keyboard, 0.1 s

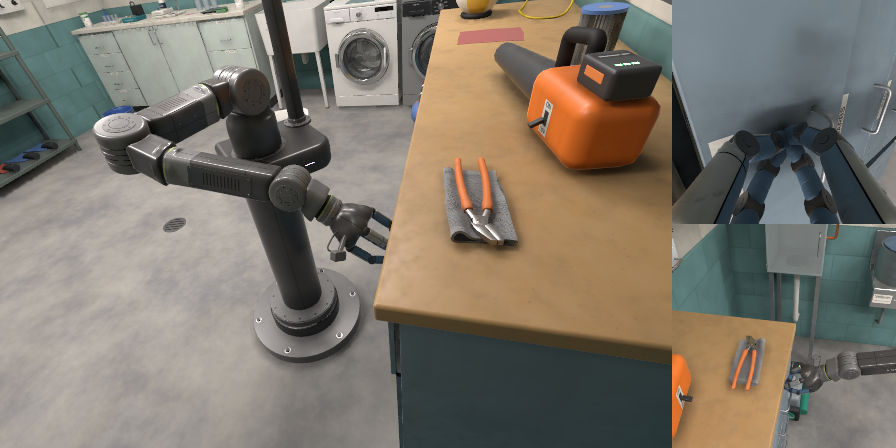R 58 515 514, 78 59 -21, -22 57 79, 0, tips 0 -3 145, 9 1 147, 2 7 147, -7 4 146. Camera 624, -9 63 77, 99 13 0

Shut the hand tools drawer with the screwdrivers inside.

> d2
